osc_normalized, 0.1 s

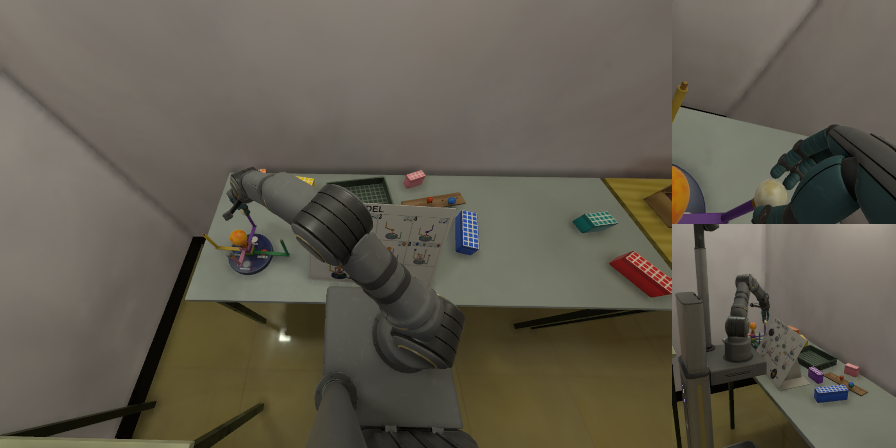R 409 465 163, -3 2 -100, 67 74 -1, 28, tips 14 18 105, 19 58 106, 2 59 105. Base. Camera 7 162 751, 52 1 -86, 2 -100 0

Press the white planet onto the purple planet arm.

[0.014, -0.031, 0.056, -0.002, 0.000, -0.015, -0.10, 0.000, 0.000, 0.000, 0.000, -0.008, -0.001, 0.000, -0.011, 0.000, 0.000, 0.000, 0.000]
